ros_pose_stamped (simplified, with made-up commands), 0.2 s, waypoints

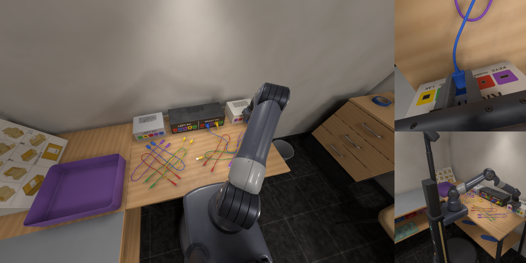R 581 -348 52, 16 1 -99, -2 100 0, 19. Base. Head -12 53. Camera 12 137 770, 59 -12 -79, -20 -98 0
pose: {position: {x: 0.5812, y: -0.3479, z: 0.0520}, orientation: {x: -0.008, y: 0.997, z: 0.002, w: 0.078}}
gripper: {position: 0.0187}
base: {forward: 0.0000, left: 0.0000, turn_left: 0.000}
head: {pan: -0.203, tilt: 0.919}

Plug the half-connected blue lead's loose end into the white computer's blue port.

pose: {position: {x: 0.5931, y: -0.3475, z: 0.0522}, orientation: {x: -0.009, y: 0.996, z: -0.004, w: 0.084}}
gripper: {position: 0.0000}
base: {forward: 0.0002, left: 0.0000, turn_left: 0.000}
